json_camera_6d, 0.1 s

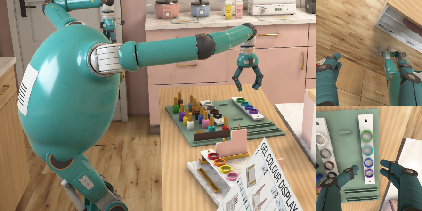R 377 -79 2025, 7 94 35, 98 -14 17, 49, tips 0 -34 146, 12 33 146, -12 33 147. L -232 -279 2342, 4 94 34, 42 29 -86, 126, tips 0 75 145, 12 -74 147, -12 -74 147. Base. Camera 750, -4 -94 -34
{"right": {"position": [0.377, -0.079, 2.025], "rotation": [-0.205, -0.325, 0.923, 0.976, -0.139, 0.168], "gripper": 0.049, "thumb": [0.000, -0.034, 0.146], "index": [0.012, 0.033, 0.146], "middle": [-0.012, 0.033, 0.147]}, "left": {"position": [-0.232, -0.279, 2.342], "rotation": [0.908, -0.177, 0.380, 0.418, 0.295, -0.859], "gripper": 0.126, "thumb": [0.000, 0.075, 0.145], "index": [0.012, -0.074, 0.147], "middle": [-0.012, -0.074, 0.147]}, "base": [0.000, 0.000, 0.000]}

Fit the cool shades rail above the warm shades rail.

{"right": {"position": [0.377, -0.077, 2.026], "rotation": [-0.205, -0.325, 0.923, 0.976, -0.139, 0.168], "gripper": 0.050, "thumb": [0.000, -0.034, 0.146], "index": [0.012, 0.034, 0.146], "middle": [-0.012, 0.033, 0.147]}, "left": {"position": [-0.232, -0.279, 2.342], "rotation": [0.908, -0.177, 0.381, 0.418, 0.295, -0.859], "gripper": 0.126, "thumb": [0.000, 0.075, 0.145], "index": [0.012, -0.074, 0.147], "middle": [-0.012, -0.074, 0.147]}, "base": [0.000, 0.000, 0.000]}
